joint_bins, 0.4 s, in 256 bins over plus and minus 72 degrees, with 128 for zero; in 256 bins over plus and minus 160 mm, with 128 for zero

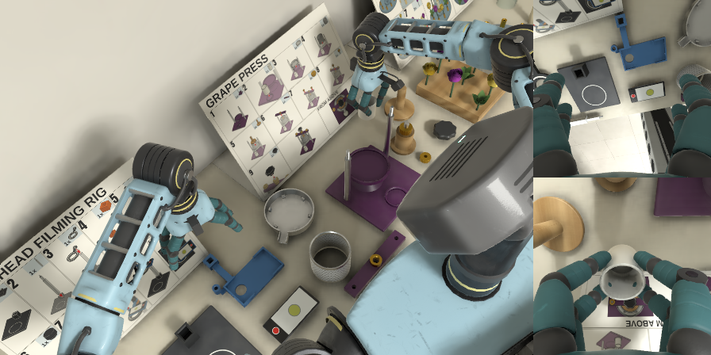R joints 98 36 -114 64 -76 75 100, 591 -275 92, 0 0 -100, -26 97 0, 21, tips 19 -18 130, 19 19 130, -19 19 130, -19 -19 130. L joints 118 66 -100 118 -73 98 -38, 401 255 253, 0 0 -100, 0 -100 0, 112, tips 19 66 131, 19 -66 131, -19 -66 131, -19 66 131. Torso joints 653. Base. Camera -52 271 1014, 53 -20 -82, -51 -85 -13

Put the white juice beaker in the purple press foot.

145 134 133 140 131 146 134 15 128 128 128 128 128 128 128 128 128 128 128 128 128 128 128 128 128 128 128 255 128 128 128 128 128 128 128 128 128 128 128 128 128 128 128 128
